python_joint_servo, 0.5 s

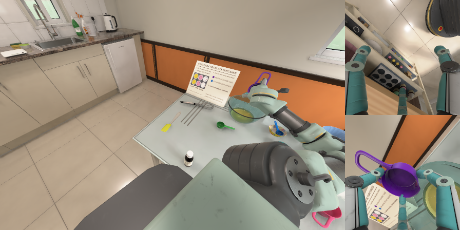R joints 123 130 -112 124 40 -92 -85, 203 -768 181, 28 -88 -38, -12 36 -92, 78, tips 0 -52 146, 36 21 146, -41 24 146. L joints 93 132 -82 114 -131 124 -152, 66 622 140, 0 0 -100, -1 -100 0, 142, tips 0 82 147, 71 -41 147, -71 -41 147. Torso joints 269. Base. Head -40 45. Camera 82 -52 548, 54 -46 -70, -64 -77 0
right.servo_j([2.142, 2.264, -1.961, 2.168, 0.697, -1.603, -1.476])
right.gripper.move(0.078)
right.move_thumb(0.000, -0.052, 0.146)
right.move_index(0.036, 0.021, 0.146)
right.move_middle(-0.041, 0.024, 0.146)
left.servo_j([1.622, 2.310, -1.432, 1.987, -2.291, 2.170, -2.658])
left.gripper.move(0.142)
left.move_thumb(0.000, 0.082, 0.147)
left.move_index(0.071, -0.041, 0.147)
left.move_middle(-0.071, -0.041, 0.147)
torso.move(0.269)
base.move(0.000, 0.000, 0.000)
head.move(-0.698, 0.781)

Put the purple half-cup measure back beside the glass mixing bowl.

right.servo_j([2.071, 2.173, -1.770, 2.009, 1.285, -1.732, -1.518])
right.gripper.move(0.063)
right.move_thumb(0.000, -0.039, 0.145)
right.move_index(0.025, 0.013, 0.143)
right.move_middle(-0.026, 0.012, 0.143)
left.servo_j([1.620, 2.310, -1.429, 1.987, -2.290, 2.172, -2.658])
head.move(-0.697, 0.780)
